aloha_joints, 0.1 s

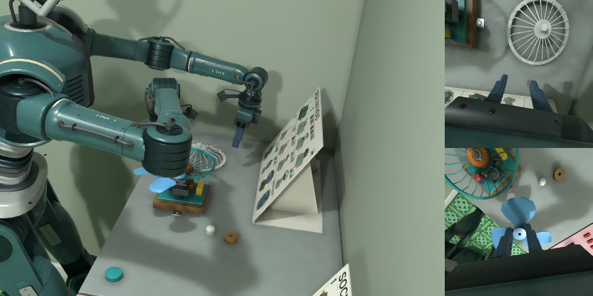R joints 86 31 -91 124 -95 89 -134, 332 -72 187, 0 0 -100, 73 -68 0, 27. L joints 75 24 -78 50 -103 95 6, 577 241 112, -16 6 -98, 33 94 0, 47. Torso joints 444. Base. Camera 274 -1269 882, 15 87 -46, 99 -13 8
[1.304, 0.419, -1.362, 0.869, -1.802, 1.662, 0.097, 0.43, 1.509, 0.543, -1.596, 2.157, -1.651, 1.552, -2.345, 0.24, 0.444, 0.000, 0.000, 0.000]

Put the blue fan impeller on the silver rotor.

[1.302, 0.419, -1.362, 0.868, -1.803, 1.660, 0.096, 0.43, 1.541, 0.402, -1.583, 2.011, -1.605, 1.563, -2.318, 0.00, 0.445, 0.000, 0.000, 0.000]
